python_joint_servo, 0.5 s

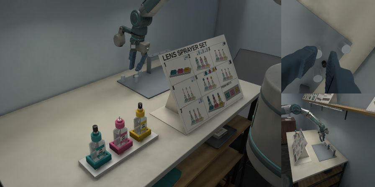R joints 4 70 59 6 39 67, 790 -37 92, 19 5 -98, 95 25 20, 21. Torso joints 321. Base. Camera 3 714 532, 61 -63 -48, -72 -70 -1
arm.servo_j([0.070, 1.228, 1.034, 0.106, 0.688, 1.171])
arm.gripper.move(0.021)
torso.move(0.321)
base.move(0.000, 0.000, 0.000)

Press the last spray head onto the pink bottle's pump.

arm.servo_j([0.125, 1.358, 0.777, 0.101, 0.809, 1.128])
